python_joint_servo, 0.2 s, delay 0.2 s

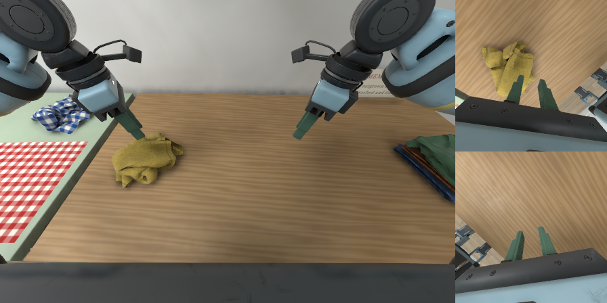R joints 120 44 -68 109 100 -101 7, 482 -176 972, 0 17 -99, 86 -50 -9, 30. L joints 116 49 -62 110 99 -104 2, 479 218 974, 0 -18 -98, -87 -49 9, 31. Torso joints 334. Base. Head 0 52. Camera 213 0 1227, 62 0 -79, 0 -100 0
right.servo_j([2.103, 0.762, -1.191, 1.894, 1.746, -1.763, 0.130])
right.gripper.move(0.030)
left.servo_j([2.026, 0.853, -1.083, 1.913, 1.735, -1.823, 0.033])
left.gripper.move(0.031)
torso.move(0.334)
base.move(0.000, 0.000, 0.000)
head.move(0.001, 0.906)

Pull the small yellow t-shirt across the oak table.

right.servo_j([2.103, 0.763, -1.191, 1.895, 1.746, -1.762, 0.130])
left.servo_j([2.026, 0.852, -1.083, 1.914, 1.735, -1.824, 0.034])
base.move(0.003, 0.058, -0.006)
head.move(0.004, 0.906)
